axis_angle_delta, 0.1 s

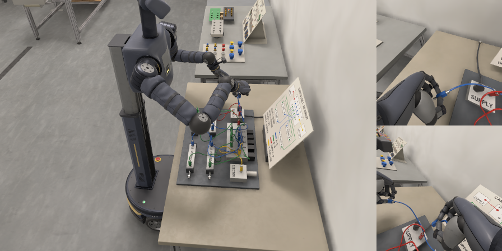R 498 68 208, 1 30 -95, 74 64 21, 0, tips 18 37 106, 19 55 108, 7 46 63, -10 43 56, -22 42 51. L 403 242 111, 15 -55 -82, -62 -70 35, 2, tips 18 -34 106, 19 -57 108, 7 -45 63, -10 -42 57, -22 -42 51. Base. Camera 508 -1379 1250, -16 73 -66, 98 17 -4

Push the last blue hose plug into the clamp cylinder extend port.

right position: 0.6 -6.1 -0.4; rotation: -0.83 0.18 -0.53 6.7; gripper: 0.0; thumb: 0.1 0.6 -0.3; index: 0.1 -0.7 -0.4; middle: 0.0 -0.1 0.0; ring: 0.0 0.0 0.0; little: 0.0 0.0 0.0
left position: 3.6 0.5 2.1; rotation: -0.64 -0.32 -0.70 15.0; gripper: 0.1; thumb: 0.1 -0.8 -0.3; index: 0.1 0.9 -0.5; middle: 0.0 0.0 0.0; ring: 0.0 0.0 0.0; little: 0.0 0.0 0.0
base: 0.0 0.0 0.0
